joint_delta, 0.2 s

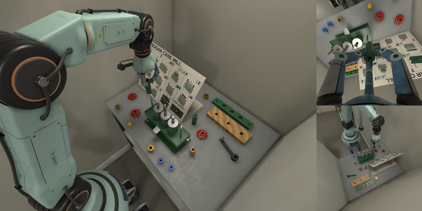R joints -23 14 95 -1 67 -18, 439 189 1150, 0 3 -100, 76 65 1, 20, tips 0 -18 145, 17 9 145, -14 8 144. Torso joints 311. Base. Camera 193 -245 1659, 32 48 -82, 77 -63 -7

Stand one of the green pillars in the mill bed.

R506501519498482501485t500515492i481486487m514491492 B500500500
